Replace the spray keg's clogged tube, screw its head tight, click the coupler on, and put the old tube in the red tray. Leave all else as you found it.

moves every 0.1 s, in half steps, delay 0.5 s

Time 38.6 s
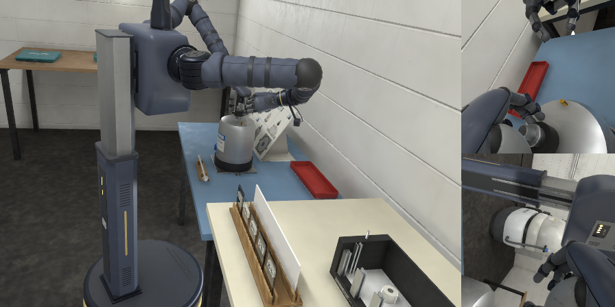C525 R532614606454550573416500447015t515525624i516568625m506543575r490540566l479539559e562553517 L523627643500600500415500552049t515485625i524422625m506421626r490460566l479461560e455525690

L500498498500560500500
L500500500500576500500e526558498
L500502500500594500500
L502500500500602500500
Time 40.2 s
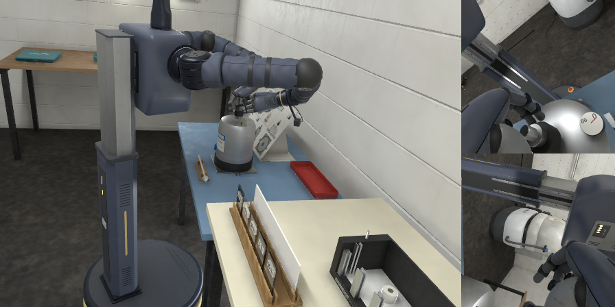C525 R532614606454550573416500447015t515525624i516568625m506543575r490540566l479539559e562553517 L523627643500600498597500526049t515485625i524422625m506421626r490460566l479461560e480561681

hold
L500500500502496500500t500496500i500503500m500504500
L500500498502494500500t500495500i500505500m500505500
L500500500500492500500t500495500i500505500m500505500
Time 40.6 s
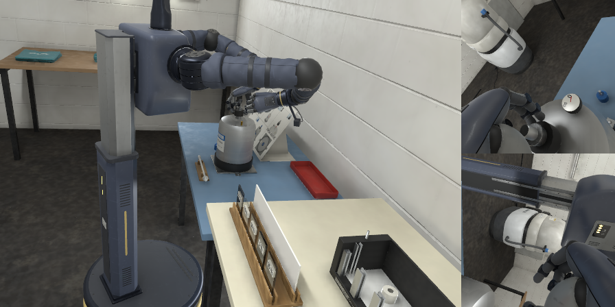C525 R532614605454550573416500447015t515525624i516568625m506543575r490540566l479539559e562553517 L523627643500600500595500469049t515485625i524422625m506421626r490460566l479461560e485558674

L500500500500486500500t500495500i500505500m500505500e500496500
L500500502500476500500t500495500i500505500m500502500
L500500500500464500500t500495500i500502500m500500499
L500500500500438498500t501493498i499503499m500505498r500500499l500500499
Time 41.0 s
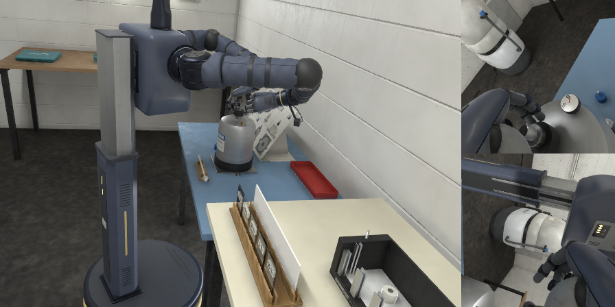C525 R532614606454550573415500447015t515525624i516568625m506543575r490540566l479539559e562553517 L524627644500600500595500470045t515484625i524423625m506424626r490460566l479461560e485558674

L500500500500412498500t502484496i498507498m500510497r500500497l500500498e475512532
L498500500498400500500i498509498l501500497
Re500502500 L498500500498398500500r500500497e453508551
L500498500500398500500t502484496i498509498r500500497l501499497
